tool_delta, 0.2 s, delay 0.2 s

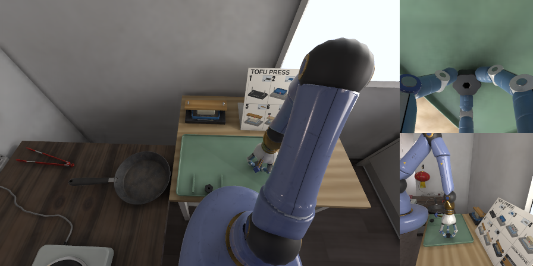R 257 746 341, 0 100 -1, -42 0 91, 28, tips 0 -21 146, 19 10 146, -21 12 146. Base. Camera 773, 0 83 56, 100 0 0

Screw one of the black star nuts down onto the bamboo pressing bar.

R499515479498498486485t500510496i487493493m514492493 B500500500
